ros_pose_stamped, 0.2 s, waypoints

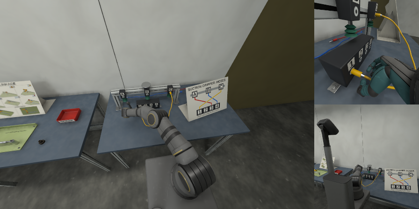R 609 206 34, 59 8 -81, 0 -99 -10, 15, tips 14 20 91, 14 59 92, 5 37 62. Base. Head -9 49. Camera 18 148 782, 65 -10 -75, -15 -99 0
pose: {position: {x: 0.6087, y: 0.2056, z: 0.0340}, orientation: {x: -0.950, y: 0.015, z: -0.308, w: 0.050}}
gripper: {position: 0.0149}
thumb: {thumb_x: 0.0142, thumb_y: 0.0203, thumb_z: 0.0906}
index: {index_x: 0.0140, index_y: 0.0587, index_z: 0.0916}
middle: {middle_x: 0.0054, middle_y: 0.0368, middle_z: 0.0623}
base: {forward: 0.0000, left: 0.0000, turn_left: 0.000}
head: {pan: -0.150, tilt: 0.850}

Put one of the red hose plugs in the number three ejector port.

pose: {position: {x: 0.5890, y: 0.2085, z: 0.0940}, orientation: {x: -0.950, y: 0.014, z: -0.309, w: 0.051}}
gripper: {position: 0.0146}
thumb: {thumb_x: 0.0142, thumb_y: 0.0203, thumb_z: 0.0907}
index: {index_x: 0.0137, index_y: 0.0583, index_z: 0.0915}
middle: {middle_x: 0.0054, middle_y: 0.0368, middle_z: 0.0624}
base: {forward: 0.0003, left: 0.0009, turn_left: 0.000}
head: {pan: -0.134, tilt: 0.850}
